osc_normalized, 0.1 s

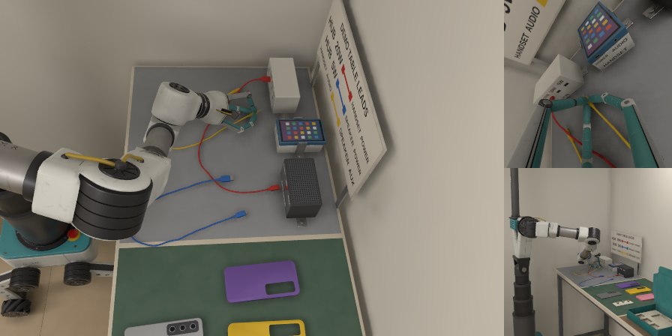R 682 62 20, 71 34 -61, -55 -27 -79, 4, tips 0 -6 198, 9 3 199, -9 3 199. Base. Camera 499 -631 905, 15 50 -85, 99 -14 9

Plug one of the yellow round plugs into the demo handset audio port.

[-0.004, -0.031, 0.042, 0.000, 0.000, -0.071, 1.00, 0.000, 0.000, 0.000, 0.000, 0.000, 0.000, 0.000, 0.000, 0.000, 0.000, 0.000, 0.000]
